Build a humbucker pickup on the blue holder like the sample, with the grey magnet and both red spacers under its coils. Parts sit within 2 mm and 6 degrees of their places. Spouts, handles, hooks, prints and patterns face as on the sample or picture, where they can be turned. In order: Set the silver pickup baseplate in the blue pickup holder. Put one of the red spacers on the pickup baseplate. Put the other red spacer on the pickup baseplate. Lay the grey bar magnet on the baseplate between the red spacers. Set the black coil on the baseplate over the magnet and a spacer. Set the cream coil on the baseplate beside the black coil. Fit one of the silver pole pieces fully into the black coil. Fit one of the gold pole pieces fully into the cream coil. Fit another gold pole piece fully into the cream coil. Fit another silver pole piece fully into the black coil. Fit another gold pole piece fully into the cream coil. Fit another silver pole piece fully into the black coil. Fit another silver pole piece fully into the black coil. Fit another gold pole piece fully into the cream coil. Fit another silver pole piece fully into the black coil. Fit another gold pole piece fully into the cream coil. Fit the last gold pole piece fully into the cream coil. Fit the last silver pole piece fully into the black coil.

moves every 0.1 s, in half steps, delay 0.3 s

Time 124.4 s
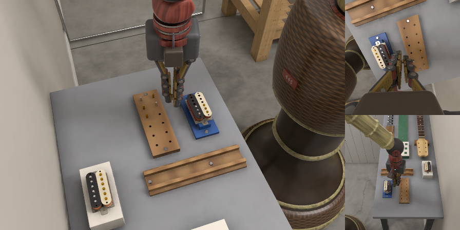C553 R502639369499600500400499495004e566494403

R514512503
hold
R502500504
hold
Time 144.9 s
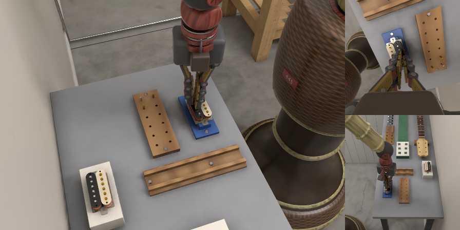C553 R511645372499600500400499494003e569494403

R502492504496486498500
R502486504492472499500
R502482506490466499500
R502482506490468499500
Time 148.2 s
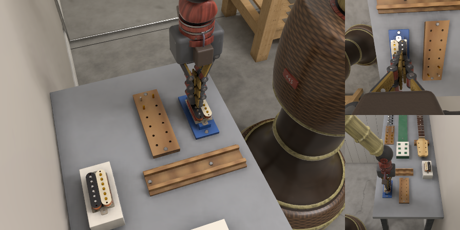C553 R511645372502600494405500469000e568494406

R406506500506520502500
R412520502504520502500
R436534502504518502500
R462544502504514502500
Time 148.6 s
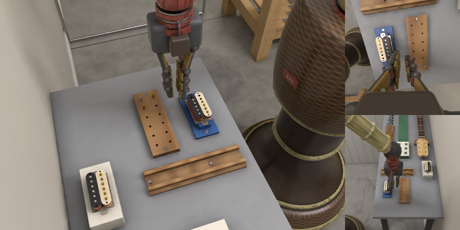C553 R499638372501600496402500480013e565495406

R486544503502510502500
R496538502
R502528502500502502500
R502516502
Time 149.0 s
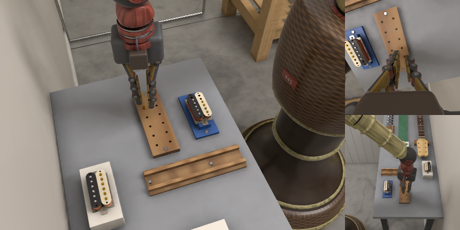C553 R484646372501600499400501492013e553503402

R502506502
hold
hold
hold
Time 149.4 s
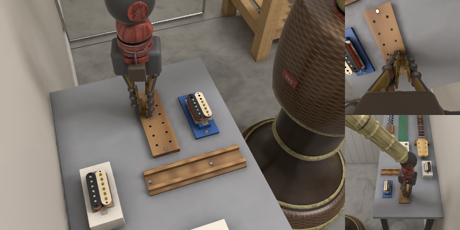C553 R483653372500600500400500495013e550507401

R500496502500500500487
hold
hold
hold
hold
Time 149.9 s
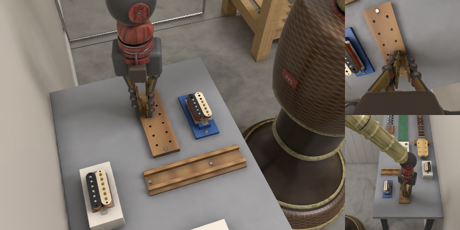C553 R483653372500600500400500495013e550507401

hold
hold
hold
hold
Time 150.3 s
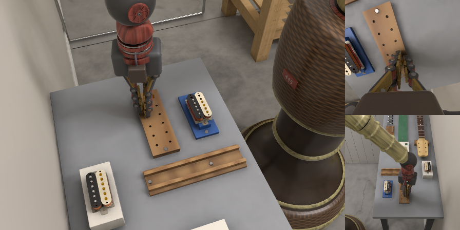C553 R483653372500600500400500495004e550507401

hold
R502488502
R502476502
R504458502
R510446503
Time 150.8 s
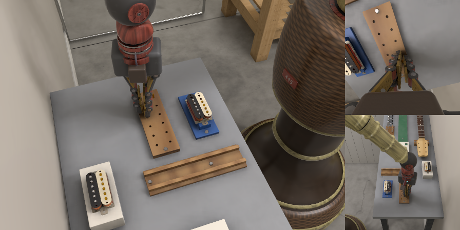C553 R483653372500600500400500495004e550507401

R534442504
R562448504
R586464504
R597482506
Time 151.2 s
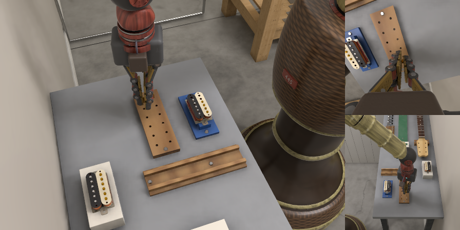C553 R485644372500600500400500495004e554503402

R591496506
R578502505
R562510504
R548514505
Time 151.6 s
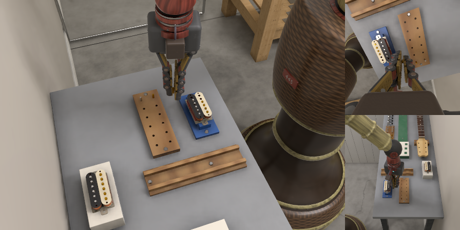C553 R503638373499600500400499495004e567494405

R530514504
R514510503
R506506502
hold
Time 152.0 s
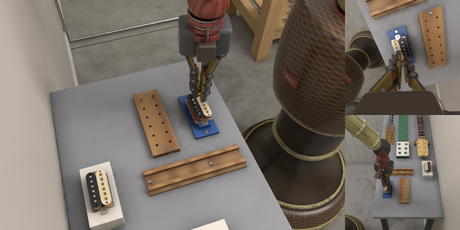C553 R515641373500600500400500495004e573491405

hold
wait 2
R500500504
R500504504
R500504502
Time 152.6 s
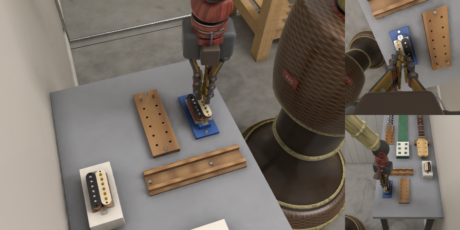C553 R516643373500600500400500495003e573491405

R500502502
R502502502
R502504504
R502504504
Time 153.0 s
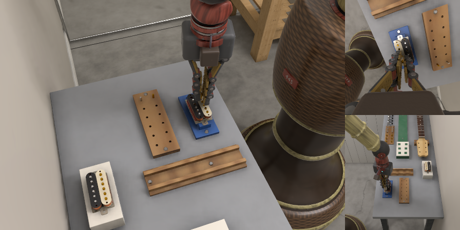C553 R516644373500600500400500495003e573492405

R502504504
R502506504
hold
R504504502
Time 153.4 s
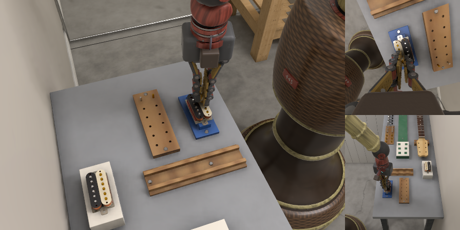C553 R516645373500600500400500495003e572492404

hold
hold
R502498504500500500510
R500496502500500500505
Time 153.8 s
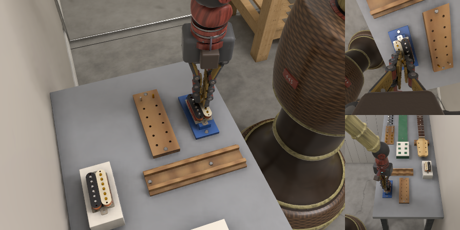C553 R516645373500600500400500495003e572493404

hold
hold
hold
R502496504498498500500
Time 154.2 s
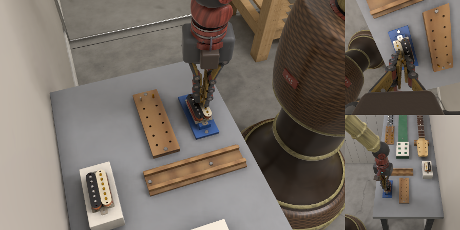C553 R516645373500600500400500495003e572493404

R502492504496486498500
R502486504492472499500
R502482506490464499500
R502482506490466499500
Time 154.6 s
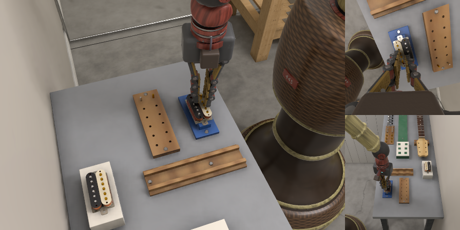C553 R516645373500600500400500493011e572492404

R502488504494478498500
hold
hold
hold
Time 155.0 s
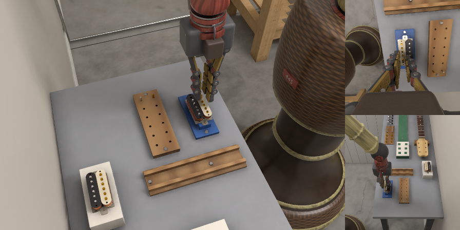C553 R516642374502600493405500470011e573491407

R502498502500500500489
hold
hold
R500496504
hold
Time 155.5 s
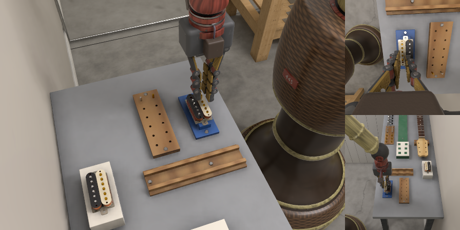C553 R516642374502600493405500468011e573491408

hold
hold
hold
hold
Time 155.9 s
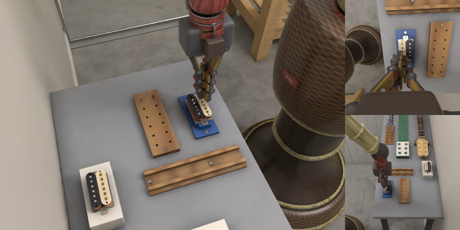C553 R516642374502600493405500468000e573491408

R502500502
R502504502
R502510504
R502514504
R504518504
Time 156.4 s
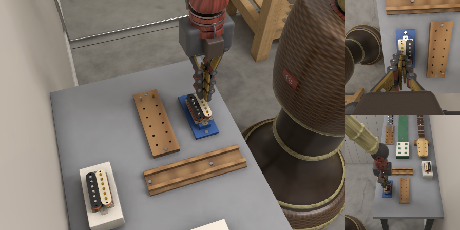C553 R516642374502600493405500468000e573491408

R504522504
R504520504
R504516504
hold
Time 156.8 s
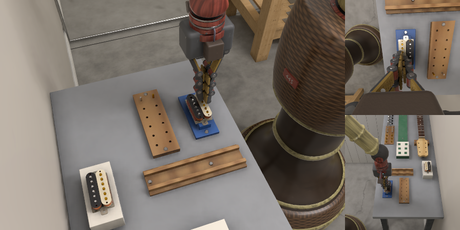C553 R516644374502600493405500469000e572492407

hold
R502502502500502498510
R498488502500502498507
R482468507500506500500
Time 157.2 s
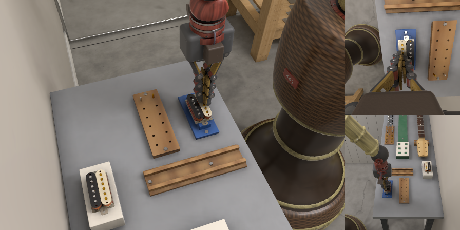C553 R516646374502600493405499469000e571493407

R461452513502510502500
R435462520504516502500
R415484524506520502500
R407504524506520502500
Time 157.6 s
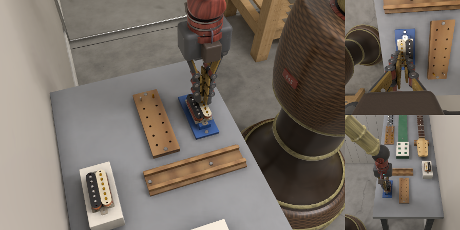C553 R515643374502600494404500471010e572492407

R415518522506520502500
R439534518504518502500
R463544512504514502500
R484546507502510502500
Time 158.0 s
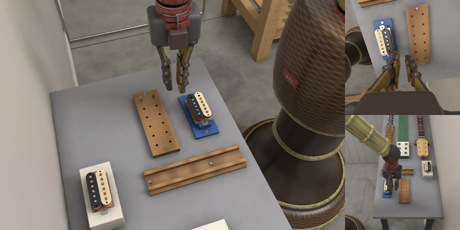C553 R498639378501600497401500483013e565494408

R496540504
R502528502
R502516502500500502500
hold
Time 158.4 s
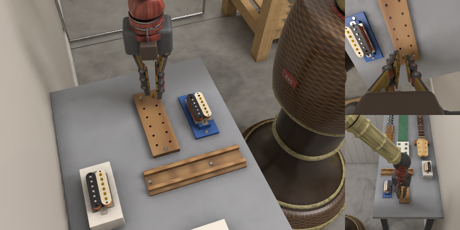C553 R488648380501600500400501494013e555502406

hold
hold
R502498502500500500487
hold
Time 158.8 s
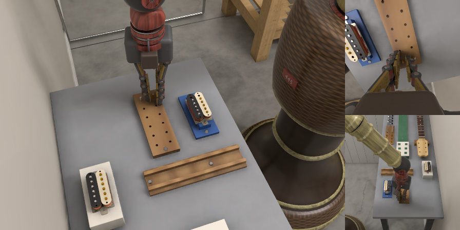C553 R489653380500600500400500495013e553504405

hold
hold
hold
R502496502
hold
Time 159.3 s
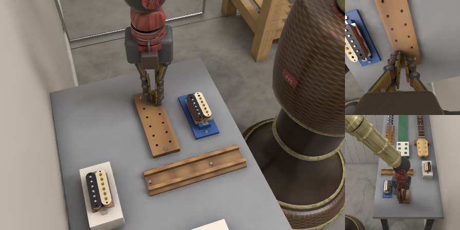C553 R489653380500600500400500495005e553504405

hold
hold
hold
R502486502
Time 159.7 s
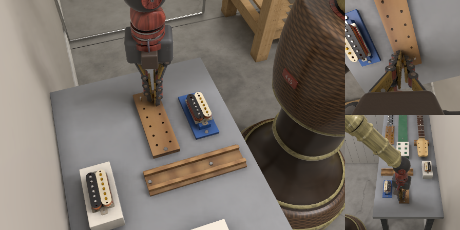C553 R488653380500600500400500495004e553504405

R502474502
R506454502
R514440499
R544438493
R575452489
R591474484
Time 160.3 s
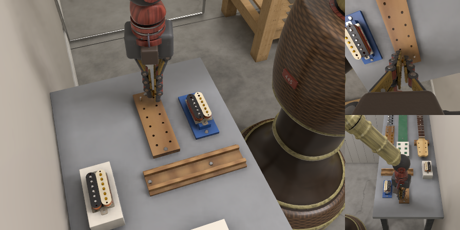C553 R489648380500600500400500495004e556501406

R589492484
R573506487
R556512492
R534516496
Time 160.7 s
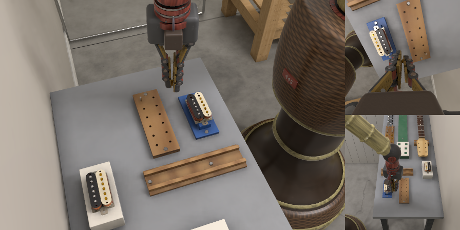C553 R502639378499600500400499495004e568492408

R518514499
R508508501
hold
hold
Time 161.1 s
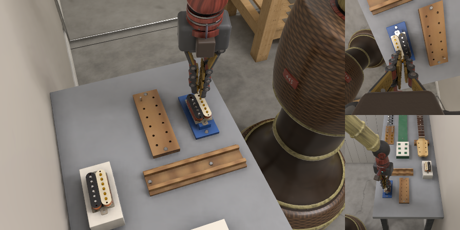C553 R514641376500600500400500495004e573491407

hold
R500500502
R500502502
R500504502
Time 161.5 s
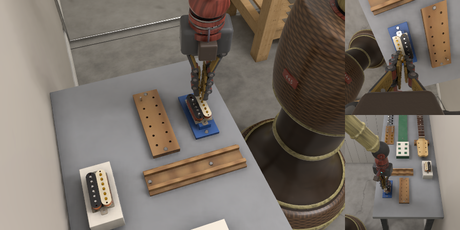C553 R515642376500600500400500495004e573491406

R500504504
R500502504
R502502502
R502502502
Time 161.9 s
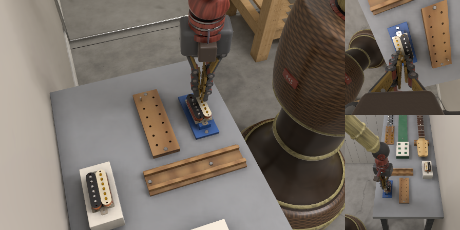C553 R515643375500600500400500495004e572492406

R502504504
R502506504
R502506502
R502504502
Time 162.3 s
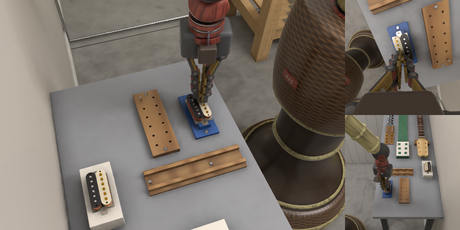C553 R515644376500600500400500495003e572492406

hold
hold
R500498502500500500510
R500496502500500500505
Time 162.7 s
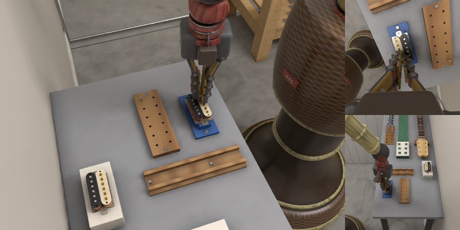C553 R515645376500600500400500495003e571493405

hold
hold
hold
R502496502498498500500
R502492502496486500500
